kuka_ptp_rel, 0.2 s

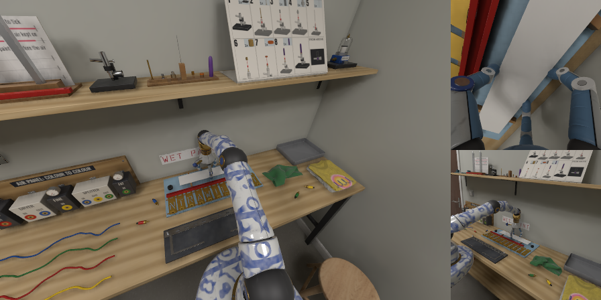R joints 10 64 21 51 -21 69 8, 684 -15 876, -2 -1 -100, 100 0 -2, 85, tips 0 -56 147, 39 25 147, -41 25 147. Torso joints 540. Base. Camera 21 121 1576, 73 -27 -62, -35 -94 0

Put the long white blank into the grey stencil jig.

PTP_REL {A1 0.00, A2 -0.89, A3 0.08, A4 -0.19, A5 0.23, A6 1.03, A7 -0.12}
GRIP(70.1)
SET_middle({middle_x -1.0, middle_y -0.4, middle_z 0.3})
